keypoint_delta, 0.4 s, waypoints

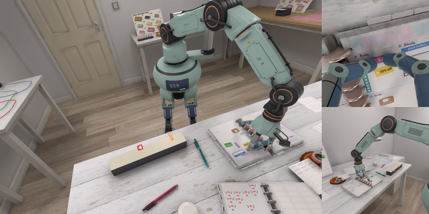R 306 572 408, -18 98 -3, -91 -16 39, 77, tips 0 -6 145, 18 11 147, -98 57 127. Base. Camera 1353, -9 62 78, 99 14 0

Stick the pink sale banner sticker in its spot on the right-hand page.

R479505494504501501495499503t500495503i500500500m500500500 B500500500
